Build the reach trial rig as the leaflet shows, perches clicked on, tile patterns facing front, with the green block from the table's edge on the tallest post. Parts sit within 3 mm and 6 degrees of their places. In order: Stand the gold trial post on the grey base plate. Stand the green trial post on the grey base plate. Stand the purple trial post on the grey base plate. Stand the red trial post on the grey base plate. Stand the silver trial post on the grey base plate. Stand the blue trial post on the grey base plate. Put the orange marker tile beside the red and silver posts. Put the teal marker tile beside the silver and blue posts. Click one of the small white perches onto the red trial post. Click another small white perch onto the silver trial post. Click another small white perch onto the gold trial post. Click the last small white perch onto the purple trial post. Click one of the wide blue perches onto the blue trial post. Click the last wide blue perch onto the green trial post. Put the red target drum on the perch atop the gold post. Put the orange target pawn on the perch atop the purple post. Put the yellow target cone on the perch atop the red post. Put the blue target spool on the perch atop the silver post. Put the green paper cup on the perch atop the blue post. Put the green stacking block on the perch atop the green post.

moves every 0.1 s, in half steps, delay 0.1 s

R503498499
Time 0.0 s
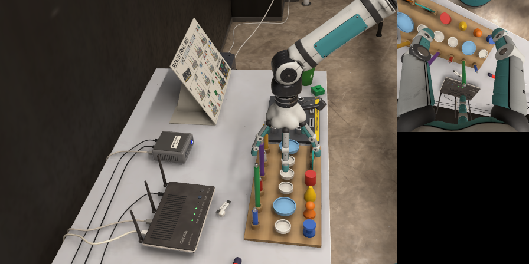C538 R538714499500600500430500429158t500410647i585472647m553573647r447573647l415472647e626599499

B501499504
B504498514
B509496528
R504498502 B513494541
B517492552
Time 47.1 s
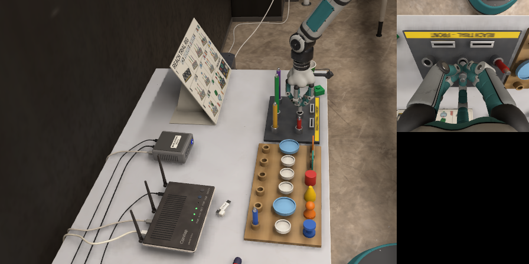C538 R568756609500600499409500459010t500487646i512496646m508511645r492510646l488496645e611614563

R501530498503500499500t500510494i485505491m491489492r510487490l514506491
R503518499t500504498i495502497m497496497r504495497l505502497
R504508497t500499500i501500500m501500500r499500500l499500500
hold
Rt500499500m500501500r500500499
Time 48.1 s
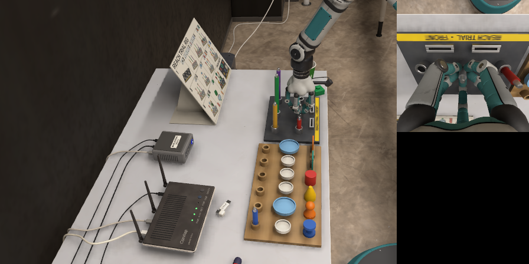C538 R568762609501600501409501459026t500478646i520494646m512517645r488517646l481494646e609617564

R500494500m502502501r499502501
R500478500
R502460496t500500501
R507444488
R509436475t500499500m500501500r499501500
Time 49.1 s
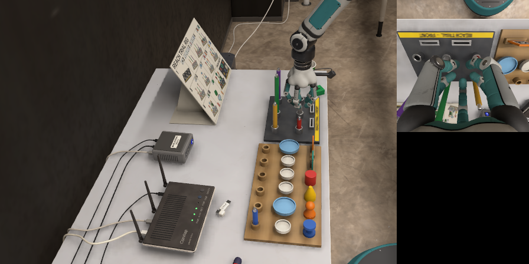C538 R564744590501600502409501459032t500476646i522493646m514519646r486520647l478493647e613602547

R452498404497500501500
R452500404
R452500404
R452498404
R451498405
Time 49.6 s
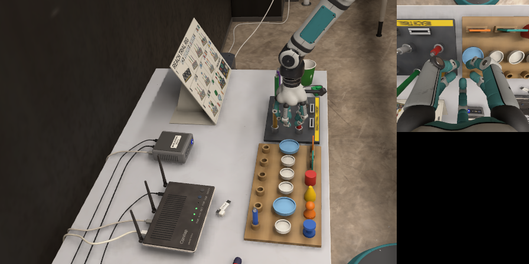C538 R550744564501600501409501459032t500476646i522493646m514519646r486520647l478493647e607602535

R451496405
R454494405
R455490403
R456486404
R458484405
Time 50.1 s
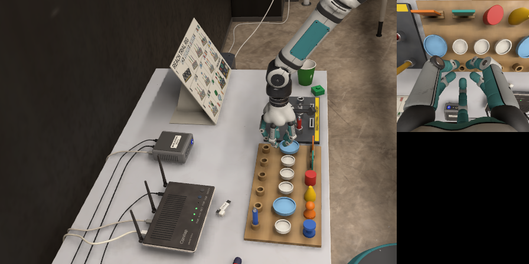C538 R537743537501600501409501459032t500476646i522493646m514519646r486520647l478493647e602603523

R459484403
R460486401
R463488400
R464494401
R464498401
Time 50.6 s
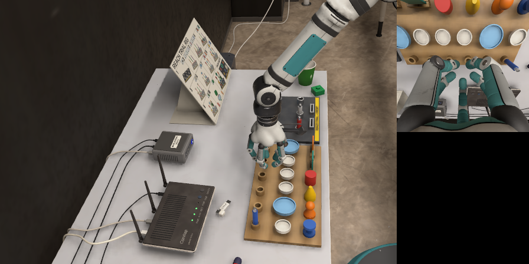C538 R525739509501600501409501459032t500476646i522493646m514519646r486520647l478493647e597606510

R464506401
R465512404
R469518410
R474520422
R483520448
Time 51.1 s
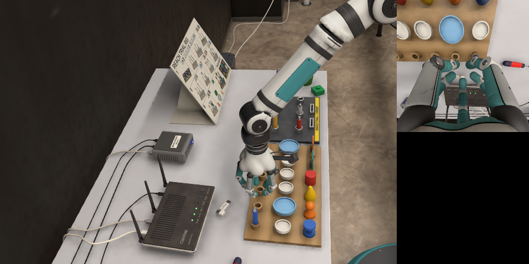C538 R515743483501600501409501459032t500476646i522493646m514519646r486520647l478493647e590615498

R492518473
hold
R502500501
R504498502499500502500
hold
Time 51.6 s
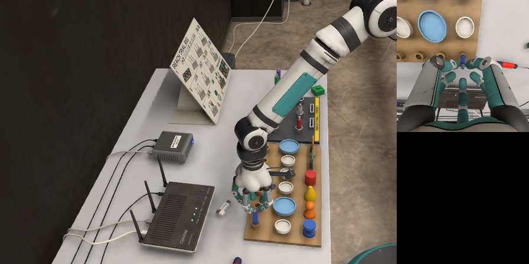C538 R513746477500600500409500459032t500476646i522493646m514519646r486520647l478493647e589617497

R502498501
R502500501
R504518502
R504536502
R503542504
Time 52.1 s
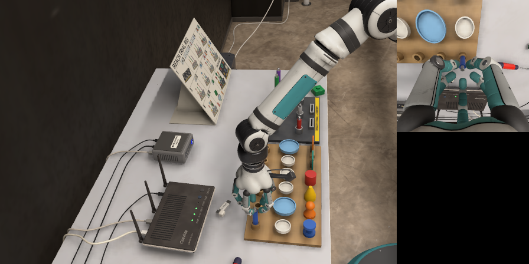C538 R513752477500600500409500459032t500476646i522493646m514519646r486520647l478493647e587620496

R501538503497500501500t500501500i499500500m499499500r501498500l502501500
R502522501t500505500i496501500m497496500r503495500l505502500
R504506502t500508500i493503500m495493500r505493500
Rt500507500m497496500r504495499l505502500
Rm497496500r504495499l505502500
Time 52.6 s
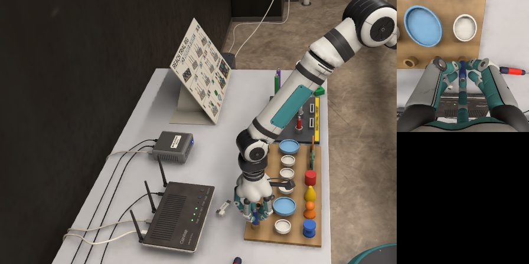C538 R513756477500600499409500459018t500483646i516495646m510514647r490514647l483495647e585623496

Rt500504500i496501500m498497500l505501500
Rt500506497i491503496m494491495r506491495l510503495
Rt500515491i479507487m487481486r513482486l521506486
Rt500517489i477507483m486480483r515480483l523507483
R504498502t500515490i479506485m487482485r513482485l520507485
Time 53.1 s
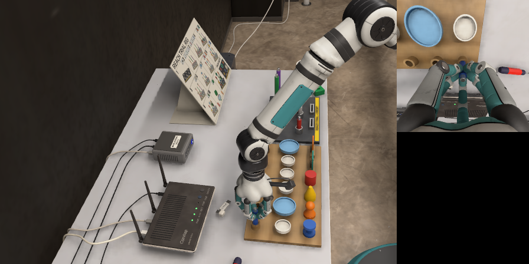C538 R513756477500600499409500459010t500487645i512496645m507510645r492510645l488496645e585623496

R505498503t500514491l520507486
Rt500515491i479507485m487482485r514481485l520507485
Rt500516490i478507484m486481484r515480483l522508484
Ri477507483m485480483
Rt500517489r515479482l523508483
R503488504
R503472504
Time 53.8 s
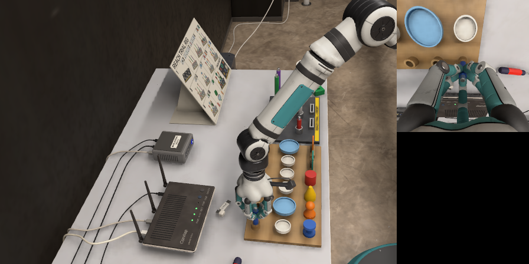C538 R513756478500600499409499459010t500487645i512496645m507510645r492510645l488496645e585622496

R504462505
R508464511
R514468528
R520466552
R529464572
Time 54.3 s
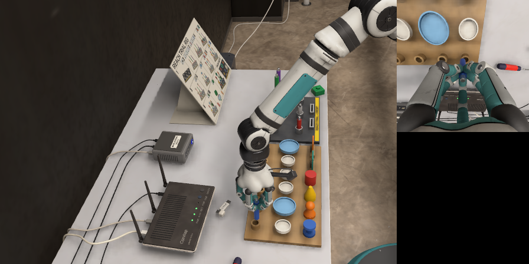C538 R516747484500600499409499459010t500487645i512496645m507510645r492510645l488496645e590615500

R535464587
R539468592
R538472593
R537476595
R539480596
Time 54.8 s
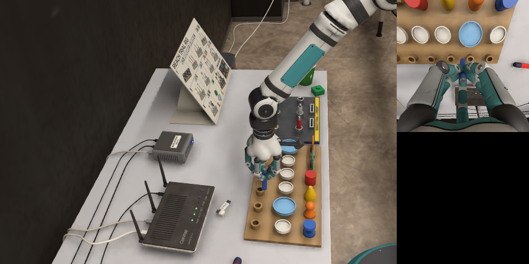C538 R524739506499600499409499459010t500487645i512496645m507510645r492510645l488496645e599605512

R541486597
R541490597
R541492597
R542494595
R542496595
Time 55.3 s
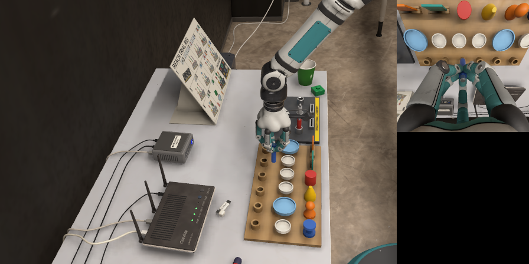C538 R535736532500600499409499459010t500487645i512496645m507510645r492510645l488496645e606600523

R541496597
R543496598
R544496596
R544494596
R543492593
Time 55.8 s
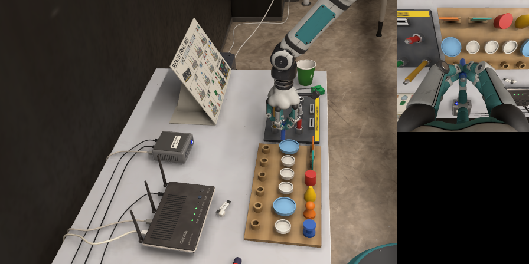C538 R546736558500600499409499459010t500487645i512496645m507510645r492510645l488496645e611598534

R543490593
R542488595r516479482l522509484
R542490595
R545492594
R543494593
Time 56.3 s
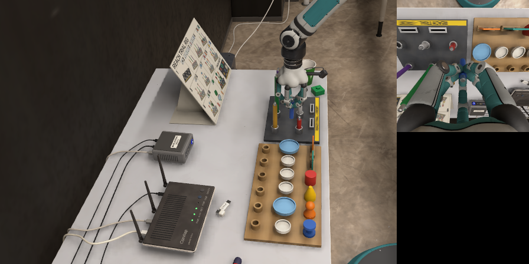C538 R558734585500600499409499459010t500487645i512496645m507510645r492510645l488496645e617599544

R539496596
R539504596
R537510595
R533520595
R529530593502500501500
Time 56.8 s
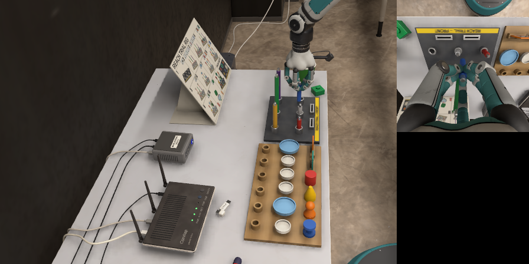C538 R568735611500600499409499459010t500487645i512496645m507510645r492510645l488496645e619605557

R526538587
R520542577
R514542558
R508534532
R504522514
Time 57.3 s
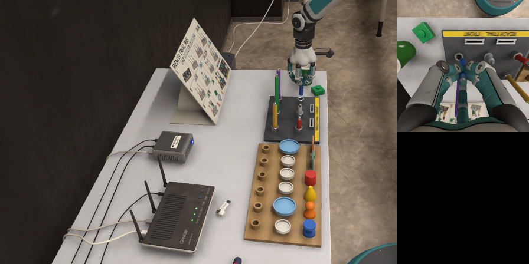C538 R573746632499600499409499459010t500487645i512496645m507510645r492510645l488496645e617616570

hold
hold
hold
hold
hold
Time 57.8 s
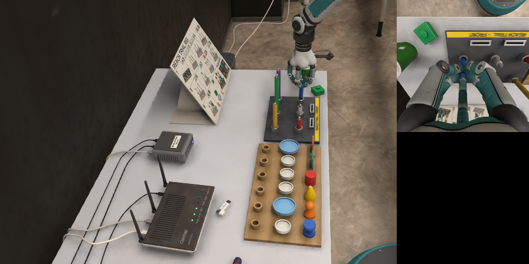C538 R573748633499600499409499459010t500487645i512496645m507510645r492510645l488496645e617617571

hold
R500498496i476507482m484481483r515479481l521508484
R498498495
hold
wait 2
R503512499
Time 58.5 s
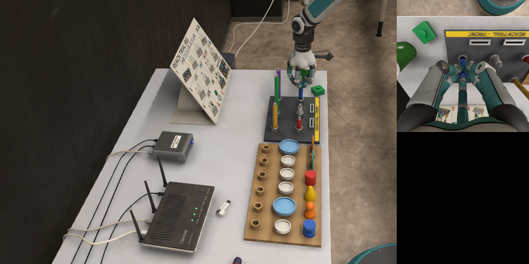C538 R573748632499600499409499459010t500487645i512496645m507510645r492510645l487496645e617617571

R503528499501500498500
R501534498
R501530498499500497500t500514492i481506487m488485488r513483487l517506489
R501518498t500505497i493502496m496495496r505494496l506502496
R501506498t500499500i501500500m500501500r499500500l499500500
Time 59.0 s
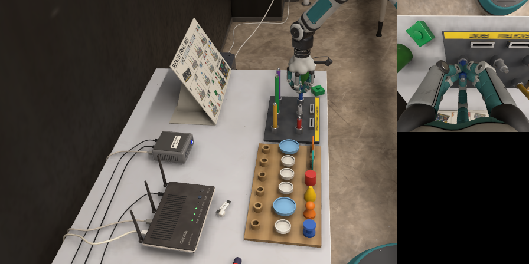C538 R573756632501600499409501459010t500487645i512496645m507511645r492510645l487496645e614622574

hold
Rt500499500m500501500r500500499
Ri500500499r500500499l500500499
Rt500497499i502499499m502502499r499502499l498499499
Rt500493500i507497500m505506500r496506500l493498500
Rt500492501i509497501m506507501r495508501l492498501
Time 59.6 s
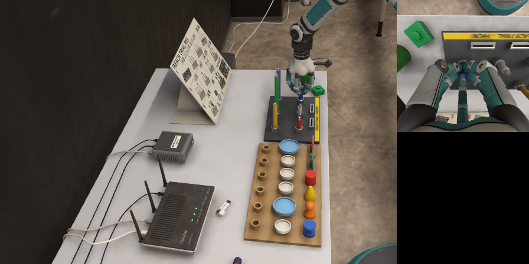C538 R573756632501600499409501459016t500483645i515495645m509513645r490512645l485495645e614622574

Rt500495501i506498501m504505501r496506501
R501496498t500498501i503499501m502502501r498503501l497499501
R501480498
R502464496
R507448490
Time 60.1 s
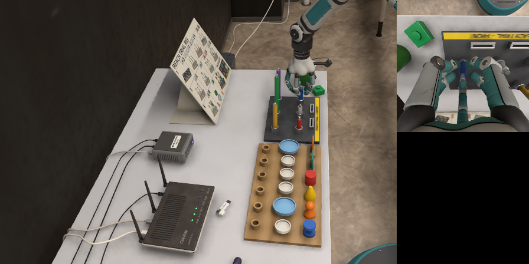C538 R573754632501600499409501459031t500477647i522493646m514519647r486519646l478493646e615620572

R510442481t500498500i502499500m501502500r499502500l498499500
R517448457t500495500i504499500m503504500r498503500l496499500
R520460429
R516472411
R507482402
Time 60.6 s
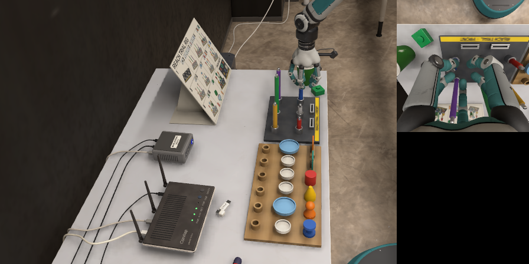C538 R577741618501600499409501459039t500472647i526492646m516522647r484522646l474492646e620606561

R498490399499500502500
R491496398
R489498399
R488498400500500500500
R488502400
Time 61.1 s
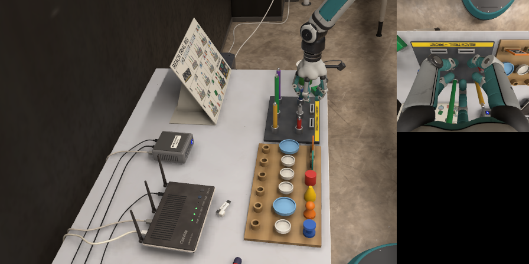C538 R574740593500600500409500459040t500472647i526492646m517523647r484522646l474492646e621598547

R489506399
R490512399
R489518403499500502500
R489528410
R492534423
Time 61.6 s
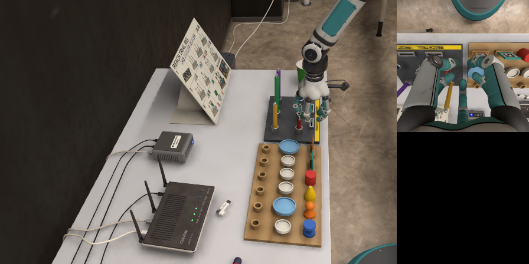C538 R571744566500600500409500459040t500472647i526492646m517523647r484522646l474492646e617596536

R496536448
R500532475
R502520492
hold
R502498501
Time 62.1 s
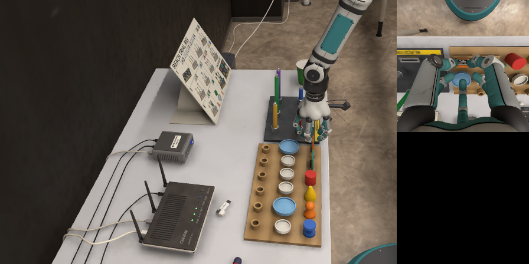C538 R569752556500600500409500459040t500472647i526492646m517523647r484522646l474492646e612599536

hold
hold
hold
R504500502
hold
R504498502
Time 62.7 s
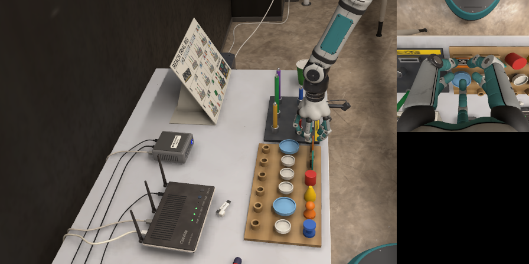C538 R569751557500600500409500459040t500472647i526492646m517523647r484522646l474492646e612599536

hold
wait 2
R502514501
R502530501
R502534501
R503530499t500502500m499499500r501499500l501500500
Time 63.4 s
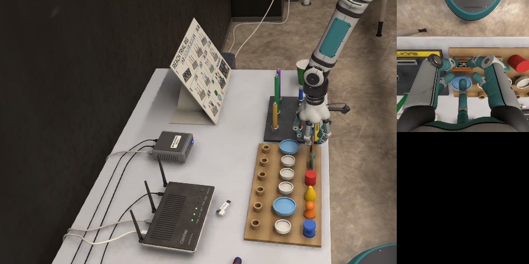C538 R569757557500600500409500459040t500472647i526492646m517523647r484522646l474492646e608602538

R503518499t500505500i496501500m497496500r503497500l504501500
Rt500508500i493502500m495493500r505494500l508502500
R502500501t500510500i490503500m494491500r506492500l510503500
Rt500506500m495493500
Rt500508496i490503495m493491494r506491495l510503495
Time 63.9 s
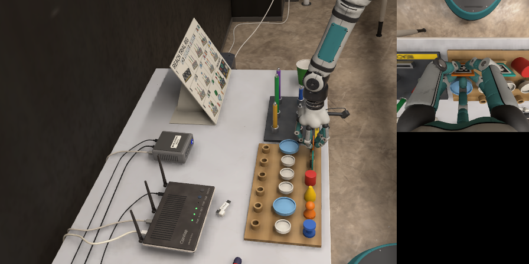C538 R569759557500600500409500459021t500482647i518494646m511515647r489515647l483494647e606603539

Rt500501500i499500500m499499500r500499500l501500500
R502494501t500499501i502500501m499498501r501499501l502501501
R502480501t500507496i490504495m495491495r506492495l510502495
R503464504t500520488i474509482m484477481r516478482l526508481
R507454522497500501500t500527482i466511472m480472471r520473472l533510472
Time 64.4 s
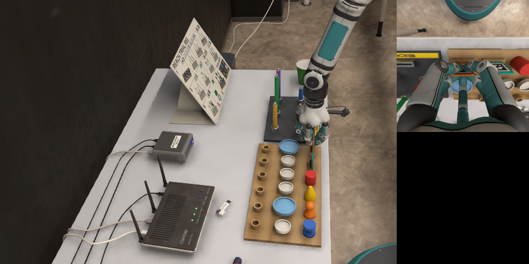C538 R569755557500600500409500459006t500487644i512495644m506509644r495508643l489498644e609601537

R510450544495500502500t500523484i470511475m483474474r517476475l529508475
R516460572490500501500t500521485i473511477m483475475r516478477
R518472594488500501500t500520486i474511478m484476476r515479479l528507477
R518486605487500502500t500519487i474511479m484476477r515479480l527506478
R520496606489500503500i475510480m484477478r514480481l526506479
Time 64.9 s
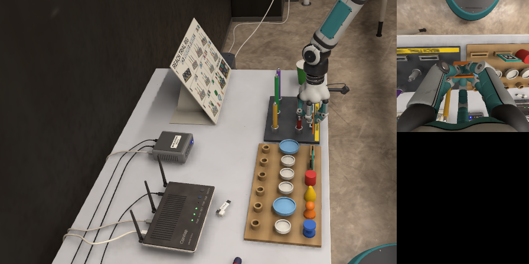C538 R573746577498600491409494459004t500489644i510495643m505509643r496507642l490499643e618599546

R519512599490500501500t500518487m485477478
R517524586490500501500i476510481m485477479l526506480
R513532557t500518488m485478479r514481482l525506480
R507532529
R502520508
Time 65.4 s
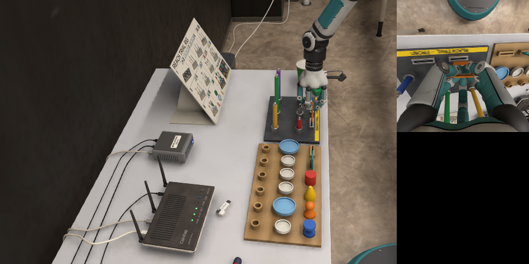C538 R576753596497599484409490459004t500489644i510495643m505509644r496507642l490499643e617608561

hold
R502498496
Rt500517488i477510481m486478480r513481482l525506481
hold
hold
hold
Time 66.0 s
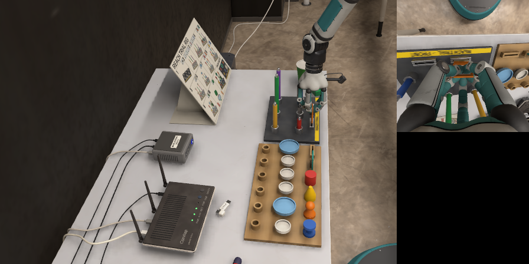C538 R576754596497599484409491459004t500488644i510495643m505509644r495507642l490498643e616609561

R502498496
hold
R501498498
hold
Ri477511482r513482483
R501500498500502500500
R502502496503506499500
R502506496504506500500
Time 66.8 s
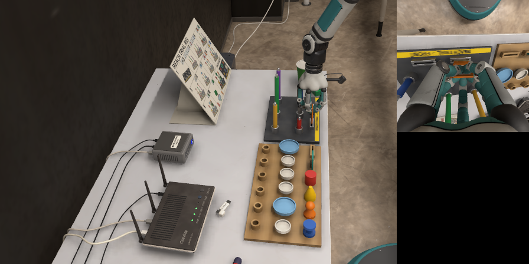C538 R576754596497599485409491461004t500488644i510495643m505509644r495507642l490499643e616609561

R501508498
R503508504
R502506508
R503506504504502500500
R503508495513502498500
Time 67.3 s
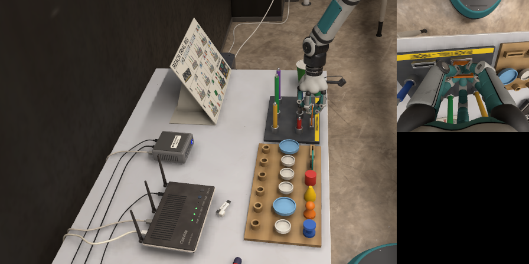C538 R576757597496599487408491462004t500488644i510495643m505509644r495507642l490498643e615610562

R499512488521500495500
R499514486521500495500
R499510488515500497500
hold
hold
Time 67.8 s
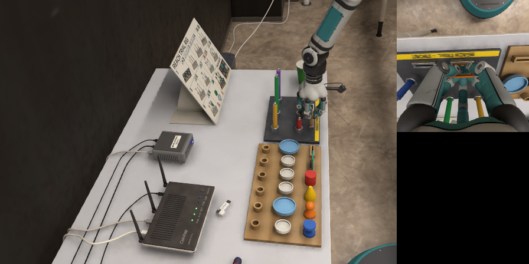C538 R576760595500600501407500462004t500488644i510495643m505509644r495507642l490499643e613609558

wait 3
R503500499
hold
Rt499517489i478512482m486479481l524506482
hold
hold
Rt500509495i488506492m492488492r507490493l513503492
Rt500500499i499500500m500499500r500499500l501500500
Rt500499500i501500500m500500499r500500499l499500500
Rm500500499r500500499
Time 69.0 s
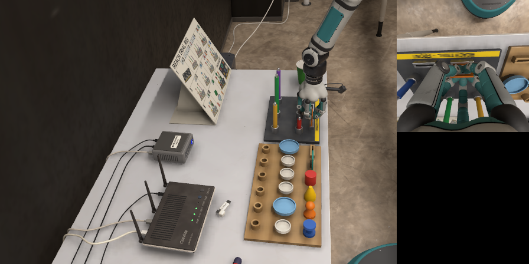C538 R576759595500600501407500462008t500487645i512495644m506510645r494508644l489498644e613609558

Rt500500499i500501499m500500499l500500499
Ri501500499m500500499r500499499l500500499
Rt500495500i505499500m503503500r498503500l496498500
Rt500488501i512498501m507508501r494508501l491496501
Rt500484502i516497503m508509502r492511503l489495502
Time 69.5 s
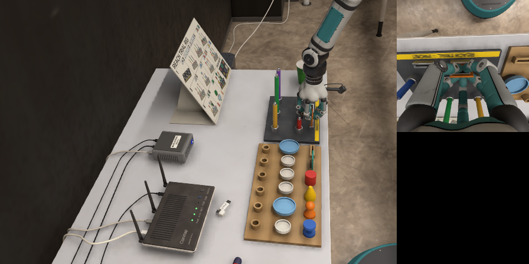C538 R576760595500600501407500462018t500481645i517493644m509514644r492512643l484497644e613609558

Rt500491502i511498502m507508502r493510503l490495502
Ri505499502r495506502
Rr497503501
R502490501
R502474501m501501500
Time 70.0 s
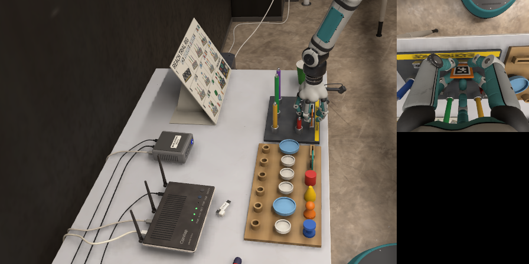C538 R576759595500600501407500462039t500472647i527491647m516522646r484522646l474492646e613609558

R500460491
R500452475r500501500
R497450455500498500500
R492454430
R488466409
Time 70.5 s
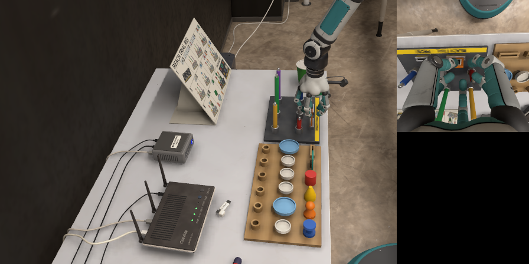C538 R575747585499600501408500461040t500472647i527491647m516523646r484523646l474492646e618600547

R485480401498498499500
R483488400
R482492399
R482494399497498501500
R483496400
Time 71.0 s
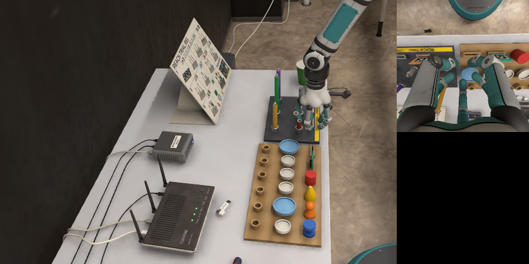C538 R569744555500600501408500460040t500472647i527491647m516523646r484523646l474492646e618595533

R483506405
R484522412497498501500
R487532432
R491534461
R498526483
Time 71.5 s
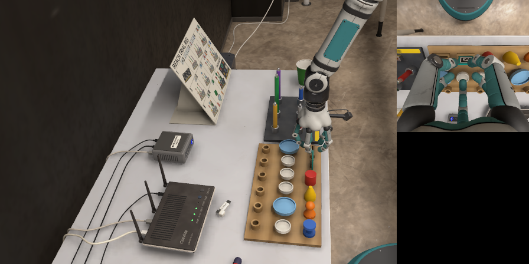C538 R566750537500600501409500459040t500472647i527491647m516523646r484523646l474492646e611597526

hold
hold
hold
hold
R501500503
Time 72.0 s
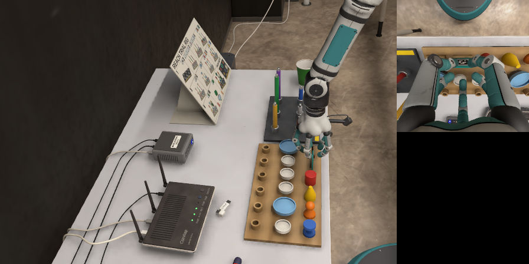C538 R565751537500600500409500459040t500472647i527491647m516523646r484523646l474492646e610598526

hold
R503498504
hold
hold
hold
R502514501
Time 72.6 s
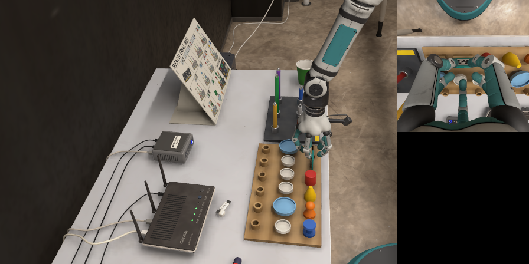C538 R565751537500600500409500459040t500472647i527491647m516523646r484523646l474492646e610598526

R503528499
R503534499500498500500
R503530499t500502500i498500500m499499500r500499500l501500500
R502518501t500505500i495501500m497496500r503496500l504501500
R504506502t500508500i492503500m495493500r505493500l507502500
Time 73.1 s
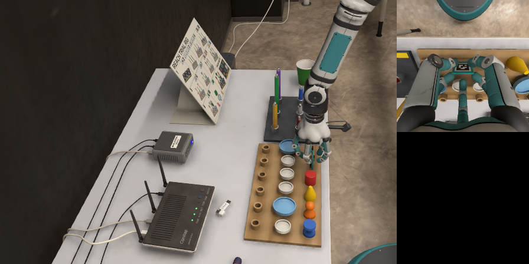C538 R565759537500600500409500458039t500473647i526491647m516522646r484522646l474492646e603602527

Rt500510500i490503500m494492500r506491500l510503500
Rt500506500i494502499m496495500r503495500l506502500
Rt500508496i488504494m493491494r507491494l510503495
Rt500501500i498501500m499499500r501499500l501500500
R502496501t500501501m499498501r502498501l502501501
